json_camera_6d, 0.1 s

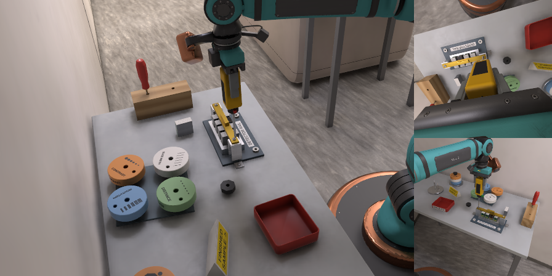R 61 -127 1079, 11 77 63, 27 59 -76, 42. Camera 1672, -9 -77 -63
{"arm": {"position": [0.061, -0.127, 1.079], "rotation": [0.956, -0.257, 0.140, 0.270, 0.586, -0.764], "gripper": 0.042}}

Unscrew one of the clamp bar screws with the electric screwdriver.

{"arm": {"position": [0.061, -0.122, 1.083], "rotation": [0.957, -0.251, 0.146, 0.272, 0.597, -0.755], "gripper": 0.032}}
